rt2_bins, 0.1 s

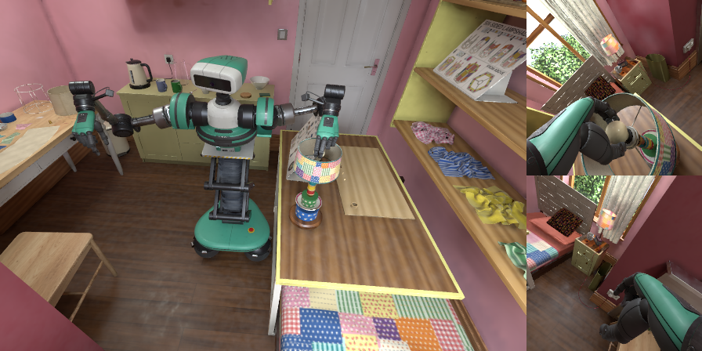R 416 -412 1149, 0 17 -99, 100 10 2, 39, tips 15 10 125, 15 83 126, 6 44 74, -10 40 66, -21 39 59. L 379 425 1166, -1 1 -100, -98 20 1, 36, tips 16 -21 124, 23 -72 125, 7 -73 125, -10 -40 58, -21 -40 52. Base. Camera 1189 237 1705, -77 -2 -64, -6 100 3

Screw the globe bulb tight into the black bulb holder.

0 128 128 128 128 128 128 152 128 128 128 128 128 128 128 128 128 128 128 128 128 128 128 128 129 128 128 128 100 198 128 128 128 128 128 128 128 128 128 128 127 127 128 127 127 128 128 128
